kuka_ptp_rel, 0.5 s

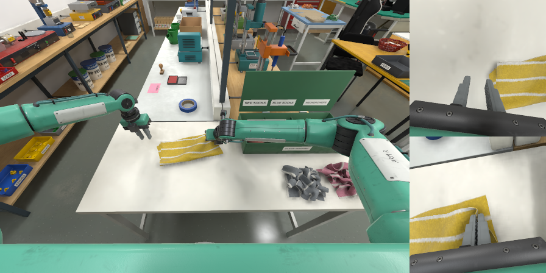R joints 75 28 -101 96 -137 51 78, 657 -34 22, 51 27 -82, 20 -96 -19, 2. L joints 86 49 -102 92 93 -69 -141, 622 280 73, 0 -15 -99, -5 -99 15, 28. Torso joints 693. Base. Head 0 49. Camera 135 1 631, 66 0 -75, 0 -100 0

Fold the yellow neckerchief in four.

R: PTP_REL {A1 0.64, A2 -0.17, A3 0.01, A4 -1.01, A5 3.70, A6 -0.15, A7 -2.07}
R: GRIP(13.4)
